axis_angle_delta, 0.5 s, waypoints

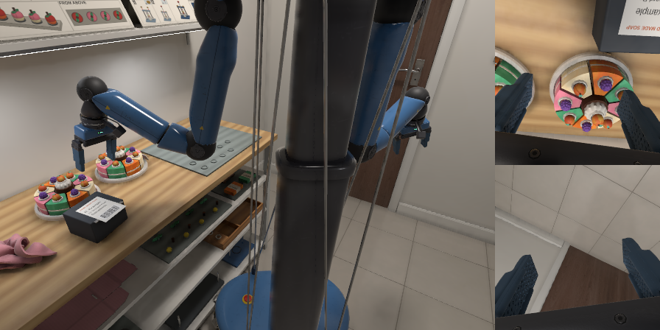R 281 -494 95, 21 -29 -93, 3 96 -29, 94. L 98 612 162, 1 21 -98, -84 53 11, 94. Base. Camera -699 181 603, 86 -4 -51, -4 -100 0

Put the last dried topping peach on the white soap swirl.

done
